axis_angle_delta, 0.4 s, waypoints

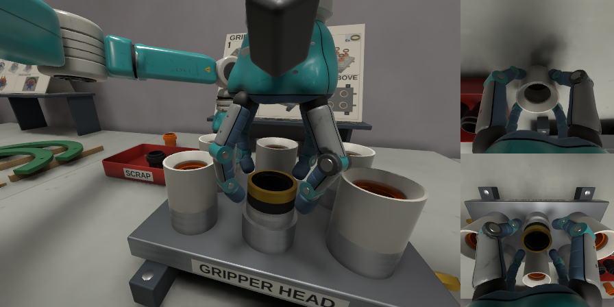R 310 108 130, 1 0 -100, 45 89 1, 66, tips 0 -40 123, 39 0 123, 0 39 123, -40 0 123. L 540 318 31, 0 -1 -100, 89 -46 0, 52, tips 0 32 122, 31 0 123, 0 -33 123, -34 0 123. Base. Head 34 21. Camera 154 52 217, 78 52 -35, 56 -83 0

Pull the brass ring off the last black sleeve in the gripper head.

right position: 0.1 0.0 -0.1; gripper: 5.6; thumb: 0.0 0.9 0.0; index: -0.9 0.0 0.0; middle: 0.0 -0.8 0.0; ring: 0.8 0.0 0.0
left position: 0.0 0.0 0.0; gripper: 3.7; thumb: 0.0 -0.8 -0.2; index: -1.1 -0.1 -0.3; middle: -0.1 1.3 -0.3; ring: 1.3 -0.1 -0.3
base: 0.0 0.0 0.0
